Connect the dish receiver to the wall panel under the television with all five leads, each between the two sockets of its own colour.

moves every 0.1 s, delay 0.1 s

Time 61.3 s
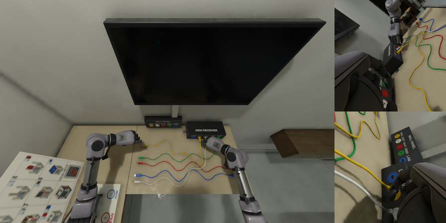C554 R570691324499585553409477535010t516529608i522564610m505543574r489540565l473538559e587649212 L452665315526591531405530491010t516471608i522436609m505457574r489460566l473462559e417649224 E500555

R501474485500503499500
R501480486500509499500
R500486487501514499500
R502489486501516498500
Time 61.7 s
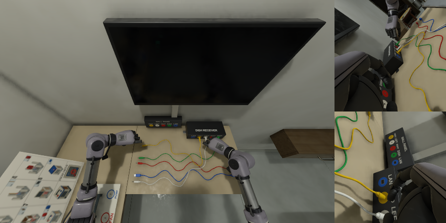C554 R571681318505585553412478543010t516529608i522564610m505543574r489540566l473538559e590648204 L453665315526591531405531491010t516471608i522436609m505457574r489460566l473462559e417649224 E500555

R506490484501517497500
R509491483501518497500
R510493481501518497500
R511494480501518497500
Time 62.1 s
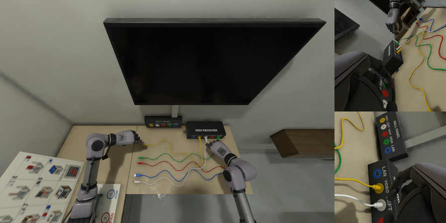C554 R574677311522583551426480564010t516529608i522564610m505543574r489540566l473538559e583650194 L452665315526591531405531491010t516471608i522436609m505457574r489460566l473462559e417649224 E500555

R513495479501517497500
R515497478501518497500
R516499477501518497500
R515500478501517497500
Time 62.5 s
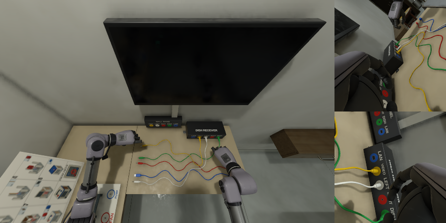C554 R581675301537582544445482581010t516529608i522564610m505543574r489540566l473538559e574650183 L452665315526591531405531491010t516471608i522436609m505457574r489460566l473462559e417649224 E500555

R516502478500517497500
R517504478500518497500
R518505478501518497500
R517506479501518497500
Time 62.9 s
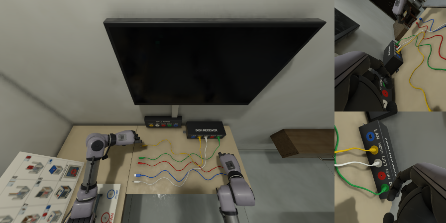C554 R589676291550580533467483593010t516529608i522564610m505543574r489540566l473538559e567648174 L452665315526591531405530491010t516471608i522436609m505457574r489460566l473462559e417649224 E500555

R516508481500517497500
R515509483501517497500
R514510484501517497500
R513512485501518497500
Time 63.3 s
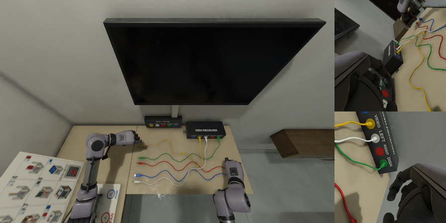C554 R596679282560577520491482598010t516529608i522564610m505543574r489540566l473538559e565646169 L452665315526591531405530491010t516471608i522436609m505457574r489460566l473462559e417649224 E500555

R512513487501518497500
R510514490501518498500
R508516492500515498500
R506520494
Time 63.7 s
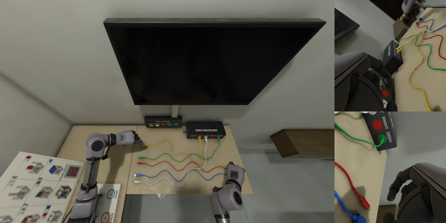C554 R601684277565575506514481597010t516529608i522564610m505543574r489540566l473538559e562646170 L452665315526591531405530491010t516471608i522436609m505457574r489460566l473462559e417649224 E500555

R504518495500502499500
R503509497
hold
hold
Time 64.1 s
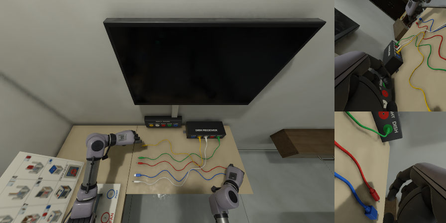C554 R603691274567574501520480596010t516529608i522564610m505543574r489540566l473538559e563647171 L452665315526591531405530491010t516471608i522436609m505457574r489460566l473462559e417649224 E500555

R499500500
R499503499
R498510500
R497516500
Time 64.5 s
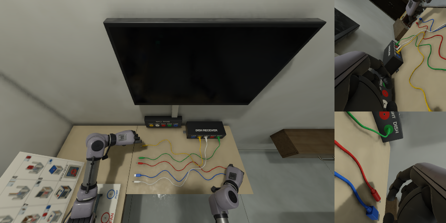C554 R603692274567574501520480596010t516529608i522564610m505543574r489540566l473538559e562647171 L452665315526591531405530491010t516471608i522436609m505457574r489460566l473462559e417649224 E500555

R497519500
R498518500
R499513500
R500508500
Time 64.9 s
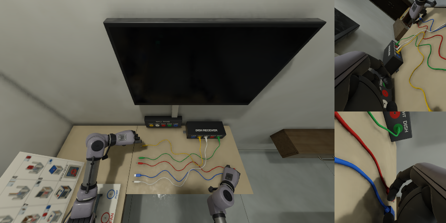C554 R602699274567574501520480596010t516529608i522564610m505543574r489540566l473538559e562647172 L452665315526591531405530491010t516471608i522436609m505457574r489460566l473462559e417649224 E500555

R500504500
hold
hold
Rt502501501i500499500
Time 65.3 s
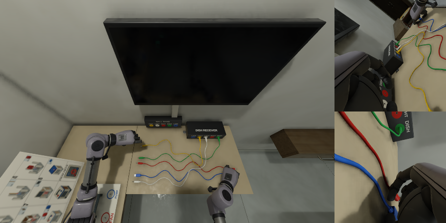C554 R601700274567574501520480596009t514529608i522564610m505543574r489540566l473538559e562648172 L452665315526591531405530491010t516471608i522436609m505457574r489460566l473462559e417649224 E500555

Rt502505501i500495500
hold
Ri499495500
Rt501502500i500495500
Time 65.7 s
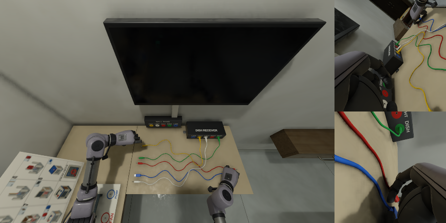C554 R601700275567574501520480596003t515533608i522560609m505543574r489540566l473538559e562648172 L453665316526591531405530491010t516471608i522436609m505457574r489460566l473462559e417649224 E500555

Rt501502500i500495500
Rt501503500i500495500
Rt501503500i500495500
Rt500504500
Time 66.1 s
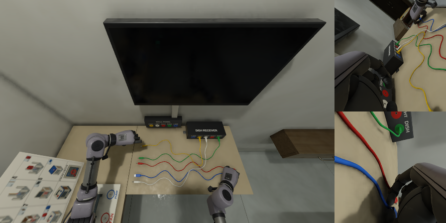C554 R602700275567574502520480596000t515536608i522555609m505543574r489540566l473538559e562648173 L453665316526591532405531491010t516471608i522436609m505457574r489460566l473462559e417649224 E500555

Rt500504500i500496500
Rt500500499i500499500
Rt501503498i500496498m500500498r500500498l500500499
Rt501504498i500495498m500500497r500500497l500500497
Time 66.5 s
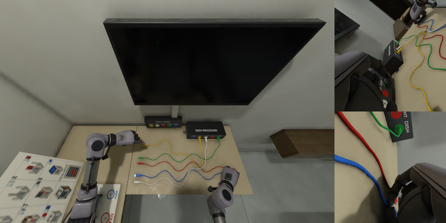C554 R601700275567574502520480596000t515537608i522554609m505543574r489540566l473538559e562648173 L453665316526591532405530491010t516471608i522436609m505457574r489460566l473462559e417649224 E500555

Rm500500497r500500497
Rm500500497r500500497l500500498
Rm500500497r500500497l500500498
Rm500500497r500500497l500500498
Rt501505498m500500497r500501497l500500498
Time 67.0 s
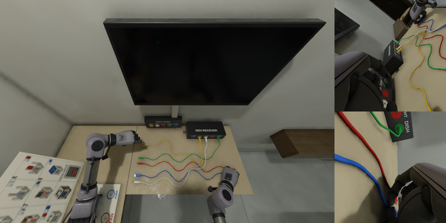C554 R602700275567574502520480596000t515538608i521554609m505544569r489540561l473538556e562648173 L452665316526591532405530491010t516471608i522436609m505457574r489460566l473462559e417649224 E500555

R500501497t501508496i499491496m500500497l500501498
R500498497499499500500t502511494i499489494r500501498l500501498
R498489498499495501500m500501498r500501498l500501498
R496479502500491503500t503510495m500501498l500501498
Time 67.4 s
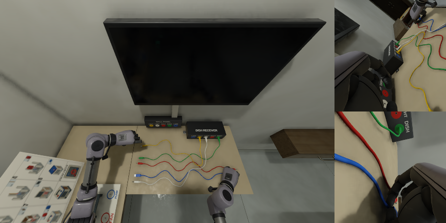C554 R601700274567575501520480596000t514538608i521553610m505544566r488541558l473539553e562647172 L452665316526591531405530491010t516471608i522436609m505457574r489460566l473462559e417649224 E500555

R491475506500487504500t502507497i499493496m500501498r500501498
R486475509500484505500t502504498i499495497r500501499l500501499
R481478512500483505500t502506497i499494496
R477481515500482505500i499493496
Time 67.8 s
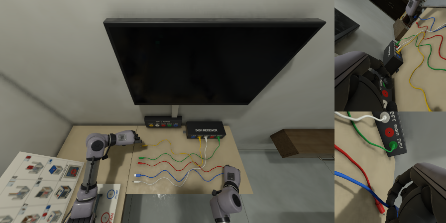C554 R597690277561578513503481598000t514539608i521553610m505545563r488543556l472540551e563645167 L452665315526591531405530491010t516471608i522436609m505457574r489460566l473462559e417649224 E500555

R473483518499482505500
R472486520499482505500t503507497r500500501l500500501
R470489521500481506500m500500501
R470492521500482506500t503508497i500492495r500499501l500499501
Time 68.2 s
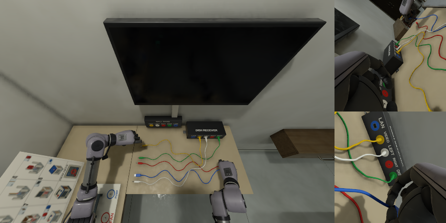C554 R586683285549583527478482596000t514539608i521553610m505545563r488543556l472540551e557646170 L452665315526591531405530491010t516471608i522436609m505457574r489460566l473462559e417649224 E500555

R470495522500482506500t503509496i500491494
R469498523499482506500
R471500522499481506500
R472502522500481506500t503510495i499489493
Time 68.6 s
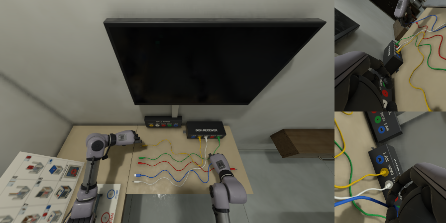C554 R572680295533586539455479587000t514539608i521553610m505545564r488542557l472539552e554650178 L452665315526591532405530491010t516471608i522436609m505457574r489460566l473462559e417649224 E500555

R476505521500482506500
R477508520499482506500t502508497i499492495
R480510518499482506500t502505497i499494496m500499501
R483511517499481506500t502504498i500495497m500499502r500500502l500500501
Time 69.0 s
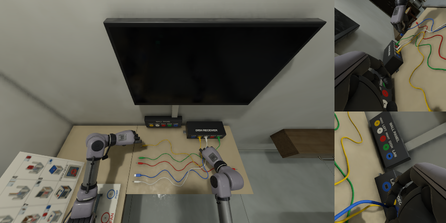C554 R559682304514588545435474571000t514539608i521552610m505545564r488542557l472539552e559653188 L452665315526591532405530491010t516471608i522436609m505457574r489460566l473462559e417649224 E500555

R486513516499481506500m500499503r500499503l500499502
R489514515499482506500
R490515515499483505500m500500503r500499502l500499502
R492516515499484505500
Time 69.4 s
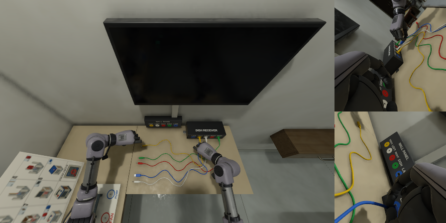C554 R551687312494589546420468551000t514539608i521552610m505544567r488541560l473539554e569654199 L452665315526591532405530491010t516471608i522436609m505457574r489460566l473462559e417649224 E500555

R494516516499490504500
R497515516
R497510510
Rm500500499
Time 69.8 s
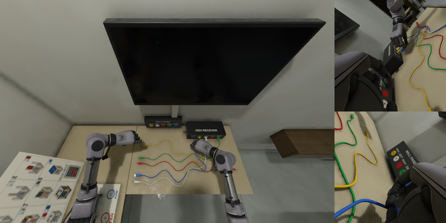C554 R548693319483588544415464538000t514539608i521552610m505544569r489541561l473538555e572654210 L453665316526591532405530491010t516471608i522436609m505457574r489460566l473462559e417649224 E500555

R501501500500500499500m500500498r500501499l500501499
Rr500501498
R500500500m500500498l500501499
hold
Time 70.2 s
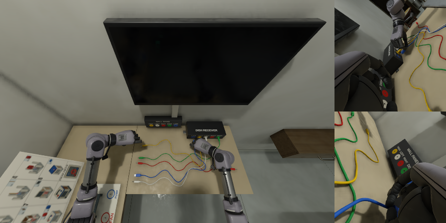C554 R548694319483588543414465538000t514539608i521552610m505544567r488542560l473539554e571654212 L452665315526591531405530491010t516471608i522436609m505457574r489460566l473462559e417649224 E500555

R500499501502499502500
R500498503504497505500
R500498505505496505500
R499498506504497504500
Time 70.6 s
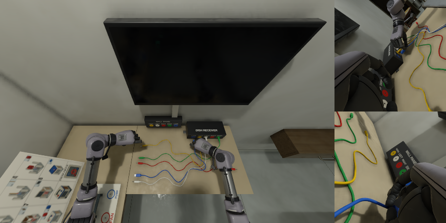C554 R547694320479587546415461535000t514539608i521552610m505544566r488542559l472539554e574653212 L452665315526591531405530491010t516471608i522436609m505457574r489460566l473462559e417649224 E500555

R499499506502498503500
R500500505
R500500505
R500500505
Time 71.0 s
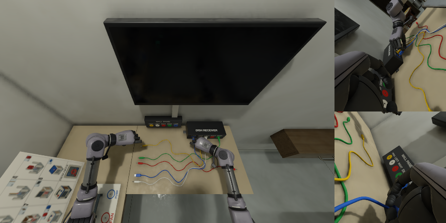C554 R547693323474584548416456531000t514539608i521552610m505544566r488542559l472539554e576653215 L452665315526591531405530491010t516471608i522436609m505457574r489460566l473462559e417649224 E500555

hold
R500499502t502505498r500500499l500500499
R500499502t502506498i499494497m500501499
Ri499493496
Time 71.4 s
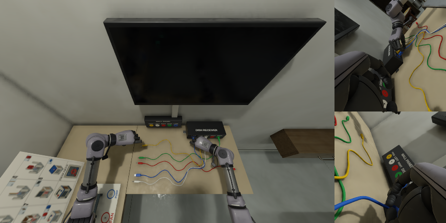C554 R547693324474584548416456531000t514539608i521552610m505544566r488542559l472539554e576653216 L452665315526591531405530491010t516471608i522436609m505457574r489460566l473462559e417649224 E500555

Rt502507497
R500499503501500500500t502508496i499492495
R500499505502500500500t503509496
R500499506502500500500i500491494
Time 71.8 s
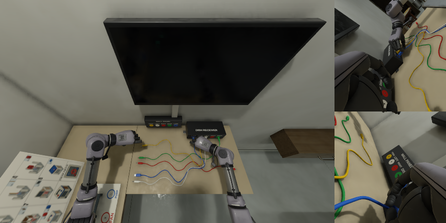C554 R547693324474584549416456531000t514539608i521552610m505545565r488542558l472539553e576653216 L452665315526591531405530491010t516471608i522436609m505457574r489460566l473462559e417649224 E500555

R499498506502500500500t503510495
R499498507502501500500t503511495i499490493m500500499r500501499l500500499
R499498508502501500500
R500497509503500500500t503512494i499489492m500500499r500501499l500501499
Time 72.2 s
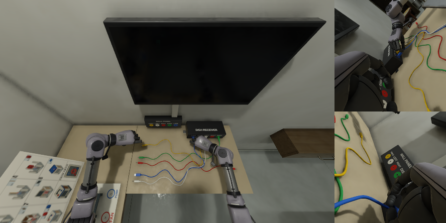C554 R547693325474582550416455530000t514539608i521552610m505545565r488542557l472539552e575652217 L452665315526591531405530491010t516471608i522436609m505457574r489460566l473462559e417648224 E500555

R500497510503500500500
hold
R499496509
hold
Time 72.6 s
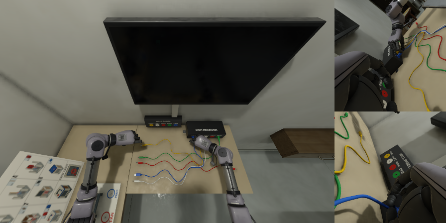C554 R547693326474581552416455529000t514539608i521552610m505545564r488543557l472540552e575652217 L452665315526591531405530491010t516471608i522436609m505457574r489460566l473462559e417648224 E500555

hold
R499496508m500500499r500500499l500500499
R499496510t503510496i499491494
R499496511t502509496i499492495
Rt502508497
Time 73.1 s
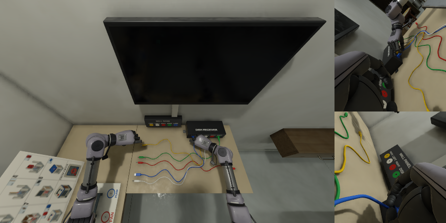C554 R547693327474582552416455529000t514538608i521552610m505545563r488543556l472540551e575652218 L452665315526591531405530491010t516471608i522436609m505457574r489460566l473462559e417648224 E500555

R500497507i499493496
R500498503t502508497i499494496
R500499500
R500500497t502507498
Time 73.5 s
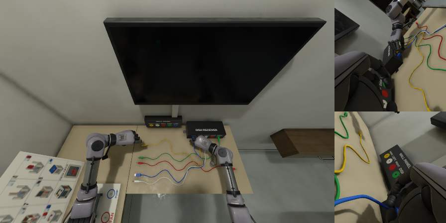C554 R547693326474581552416454529000t514538608i521552610m505545563r488543556l472540551e575653217 L452665315526591531405530491010t516471608i522436609m505457574r489460566l473462559e417649224 E500555

Ri499495497
Rt502504498i500496497
Rt502504499i500496498m500500501r500500501l500500501
Rt502503499i500497498m500499502r500499502l500499502
R500500498m500499503r500499503l500499502
R500500497t502500499i500500498m500499504r500499503l500499503
